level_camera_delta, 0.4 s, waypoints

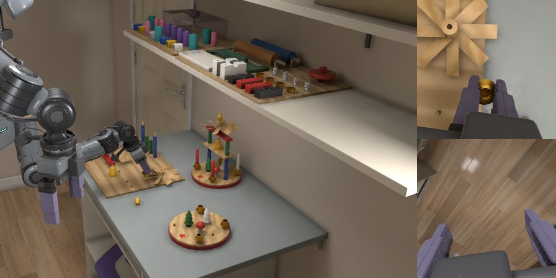R -277 540 853, 0 100 0, -23 0 -97, 94. L -222 941 1779, 39 90 20, 38 5 -93, 20. Base. Camera 1043, 2 41 91, 100 -4 0

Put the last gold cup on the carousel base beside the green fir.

R500500500 L567495360500539500496 B500500500
